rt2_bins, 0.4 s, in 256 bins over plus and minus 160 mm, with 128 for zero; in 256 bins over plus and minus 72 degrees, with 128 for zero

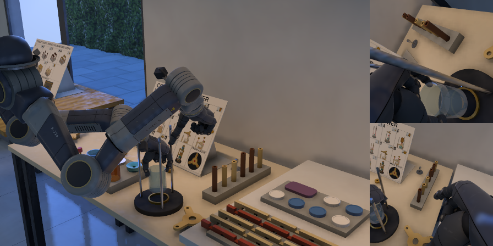R 462 -402 317, -7 42 -90, 99 17 0, 72, tips 15 -12 123, 16 105 124, 6 44 74, -10 40 67, -22 39 60. L 485 -202 124, 4 21 -98, -98 19 0, 33, tips 15 -14 125, 15 -80 125, 6 -45 62, -10 -42 56, -22 -42 51. Base. Camera -213 -1317 772, 55 76 -35, 80 -59 -2

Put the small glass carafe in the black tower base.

0 128 128 128 128 128 128 64 128 128 128 128 128 128 128 128 128 128 128 128 128 128 128 128 128 115 128 128 128 207 128 128 128 128 128 128 128 128 128 128 128 128 128 128 128 128 128 128
